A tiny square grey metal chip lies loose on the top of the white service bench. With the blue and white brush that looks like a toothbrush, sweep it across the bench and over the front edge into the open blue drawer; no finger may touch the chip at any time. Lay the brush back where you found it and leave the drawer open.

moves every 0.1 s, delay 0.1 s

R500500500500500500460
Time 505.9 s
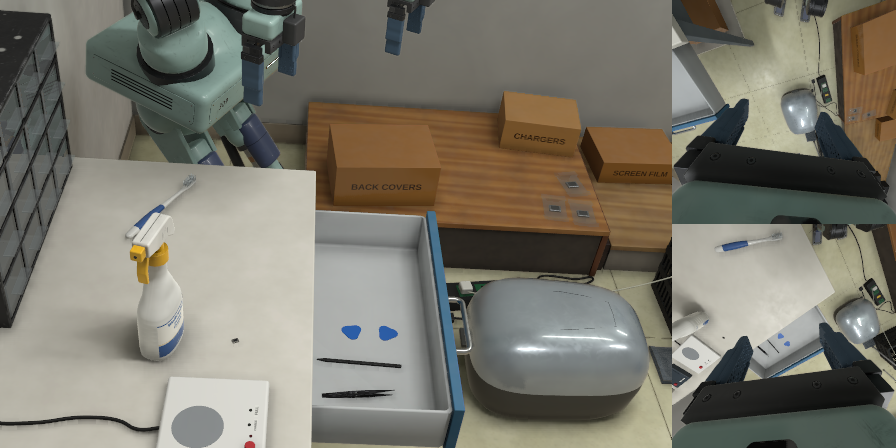C539 R495671544500600500545500589094e448616601 L555695631500600500545500589094e522621697

R496503500500502500460
R490507499501506500460
R481513497501511500486
R475517496502514501500
R469522496502517501500
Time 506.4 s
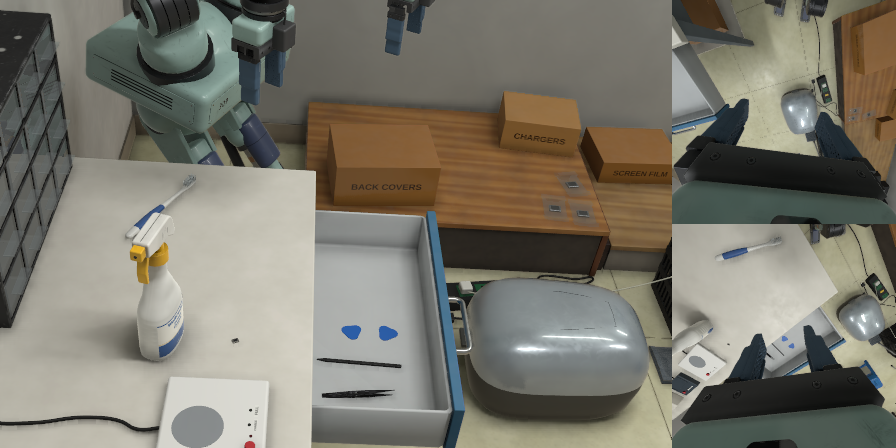C539 R491675543500600501553499585054e446616602 L555695631500600500545500589094e522621697

R467524496503520501500
R465526496503522501500
R465527495503523501500
R466527495503522501500
R467527496503522501500
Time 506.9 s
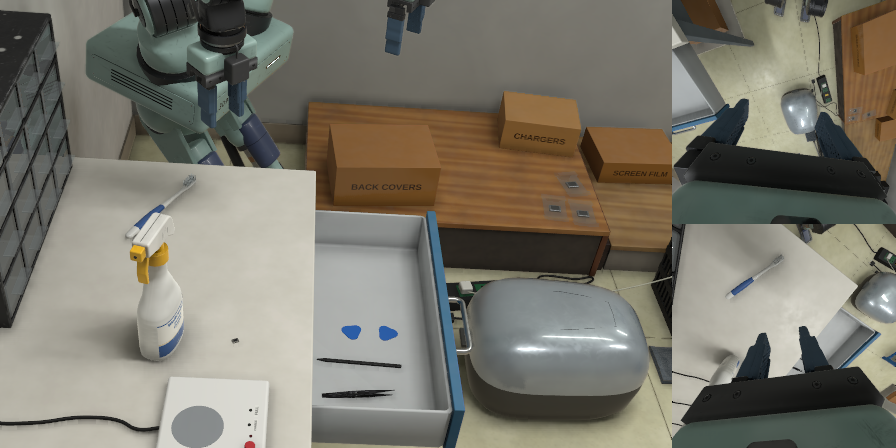C539 R474687540500600506579497561042e443615603 L555695631500600500545500589094e522621697

R469526496503522501500
R470527496503522501500
R471527496503522501500
R473527497503522501500
R474527497502522501500
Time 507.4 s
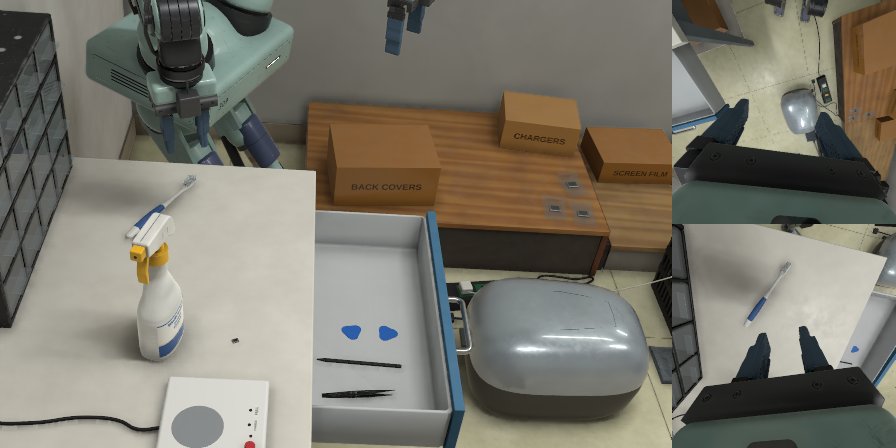C539 R461699539501599511594496533042e442616601 L555695631500600500545500589094e522621697

R476527497502522501500
R477527497503522501500
R478527497503522501500
R480528497503522501500
R482528497502522501500
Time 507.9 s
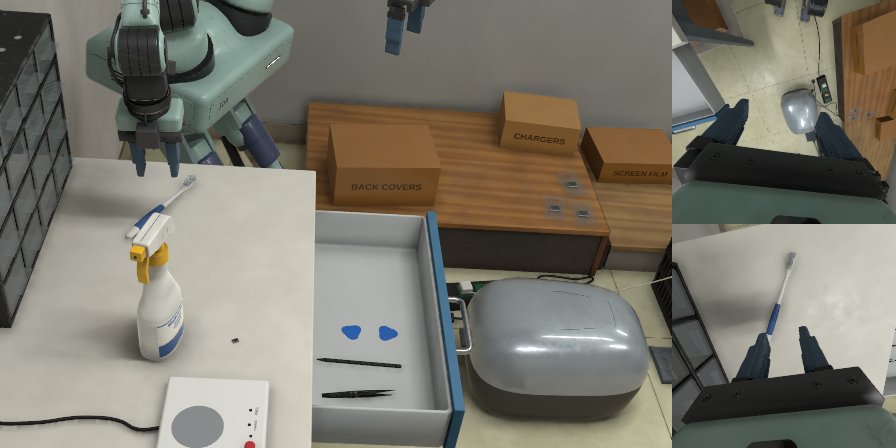C539 R451711537504599514600497498042e442619596 L555695631500600500545500589094e522621697

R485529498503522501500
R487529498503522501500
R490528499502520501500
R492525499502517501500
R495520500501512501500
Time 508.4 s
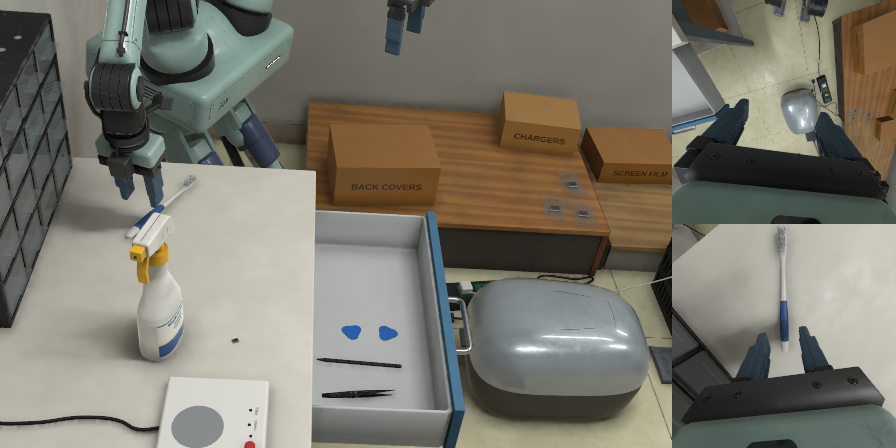C539 R444724536507598516593499464042e443624589 L555695631500600500545500589094e522621697

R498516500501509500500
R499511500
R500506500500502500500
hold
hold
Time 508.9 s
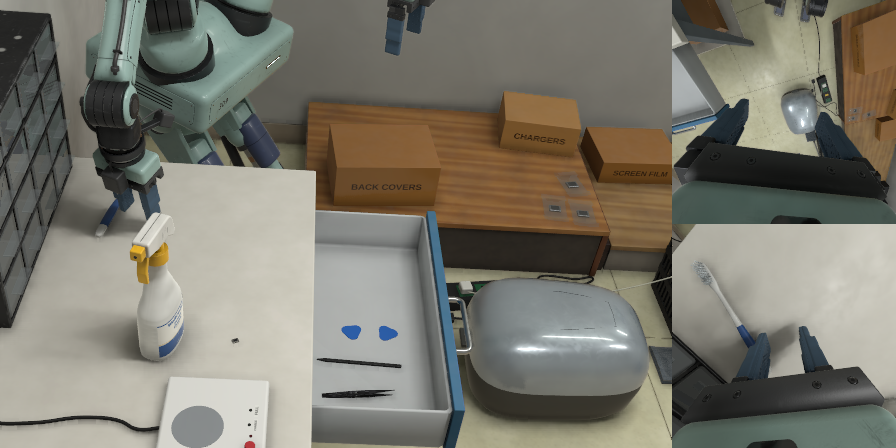C539 R444730536509598517589500455042e443627586 L555695631500600500545500589094e522621697

hold
hold
R493497499500497500500
R485495499500494500500
R476493498500490500500
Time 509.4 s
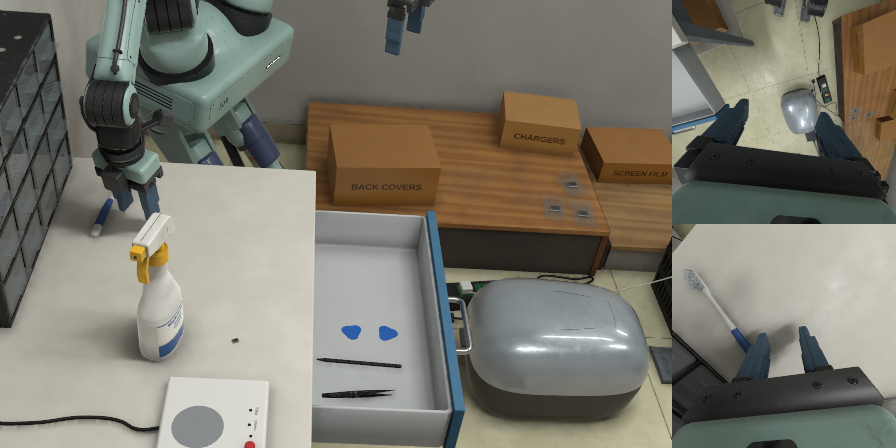C539 R442729536508598517590500456042e443627586 L555695631500600500545500589094e522621697

R472493499500487500500
R470496498500484500500
R471500498500483500500
R477506499500485500500
R484509499500487500500
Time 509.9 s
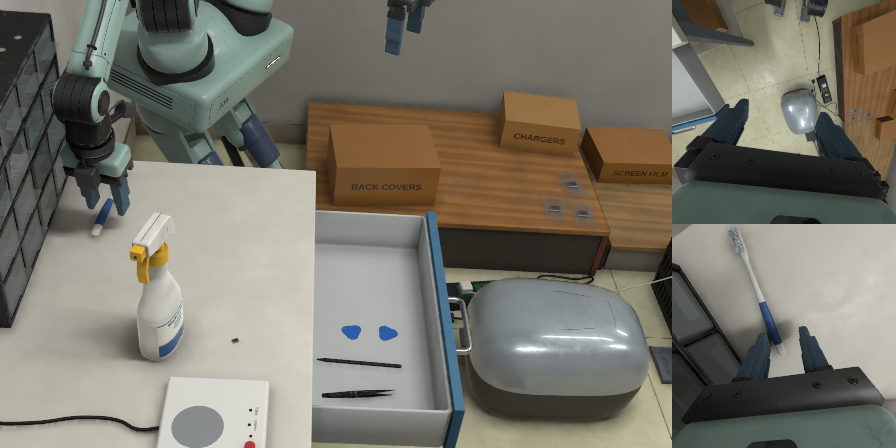C539 R430728535505598518597500478042e440628585 L555695631500600500545500589094e522621697

R491511499499491501500
R496510500500494501500
R499507501500497500500
hold
hold
